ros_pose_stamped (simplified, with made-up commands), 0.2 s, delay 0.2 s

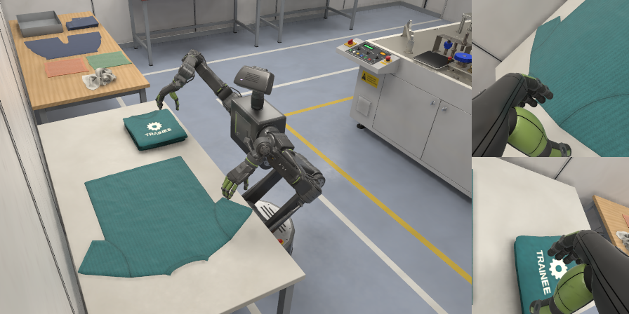R 402 -228 260, -2 2 -100, 80 -60 -3, 73, tips 15 3 125, 21 90 126, 4 92 125, -12 92 122, -28 95 107. L 356 421 188, 1 -1 -100, -100 3 -1, 73, tips 15 -3 125, 21 -90 126, 4 -92 125, -12 -92 122, -28 -95 107. Base. Camera 969 1550 1274, -39 -72 -58, -89 46 2
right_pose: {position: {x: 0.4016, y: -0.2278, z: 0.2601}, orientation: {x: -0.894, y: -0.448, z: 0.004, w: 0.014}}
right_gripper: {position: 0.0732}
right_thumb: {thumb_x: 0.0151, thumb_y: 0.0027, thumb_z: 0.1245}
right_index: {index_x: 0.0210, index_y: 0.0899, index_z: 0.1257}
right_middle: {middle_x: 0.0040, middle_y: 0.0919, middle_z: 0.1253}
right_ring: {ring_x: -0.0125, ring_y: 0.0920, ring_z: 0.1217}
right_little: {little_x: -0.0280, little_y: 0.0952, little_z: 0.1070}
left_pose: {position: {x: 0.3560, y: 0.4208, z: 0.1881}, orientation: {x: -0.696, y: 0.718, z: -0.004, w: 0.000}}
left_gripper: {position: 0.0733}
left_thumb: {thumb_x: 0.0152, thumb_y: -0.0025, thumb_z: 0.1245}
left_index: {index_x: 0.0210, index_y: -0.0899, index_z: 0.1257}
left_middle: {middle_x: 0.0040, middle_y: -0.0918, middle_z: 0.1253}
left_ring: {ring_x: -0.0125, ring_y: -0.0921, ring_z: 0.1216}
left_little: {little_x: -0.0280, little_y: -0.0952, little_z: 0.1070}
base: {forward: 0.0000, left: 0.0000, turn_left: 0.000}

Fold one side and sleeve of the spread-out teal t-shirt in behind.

right_pose: {position: {x: 0.4067, y: -0.1899, z: 0.1895}, orientation: {x: -0.834, y: -0.552, z: 0.001, w: 0.007}}
right_gripper: {position: 0.0493}
right_thumb: {thumb_x: 0.0151, thumb_y: 0.0144, thumb_z: 0.1245}
right_index: {index_x: 0.0210, index_y: 0.0818, index_z: 0.1256}
right_middle: {middle_x: 0.0040, middle_y: 0.0827, middle_z: 0.1254}
right_ring: {ring_x: -0.0125, ring_y: 0.0787, ring_z: 0.1217}
right_little: {little_x: -0.0274, little_y: 0.0799, little_z: 0.1093}
left_pose: {position: {x: 0.3296, y: 0.4030, z: 0.1428}, orientation: {x: -0.676, y: 0.737, z: 0.001, w: -0.001}}
left_gripper: {position: 0.0496}
left_thumb: {thumb_x: 0.0152, thumb_y: -0.0141, thumb_z: 0.1245}
left_index: {index_x: 0.0210, index_y: -0.0818, index_z: 0.1256}
left_middle: {middle_x: 0.0040, middle_y: -0.0826, middle_z: 0.1253}
left_ring: {ring_x: -0.0125, ring_y: -0.0789, ring_z: 0.1216}
left_little: {little_x: -0.0274, little_y: -0.0799, little_z: 0.1092}
base: {forward: 0.0000, left: 0.0001, turn_left: 0.000}
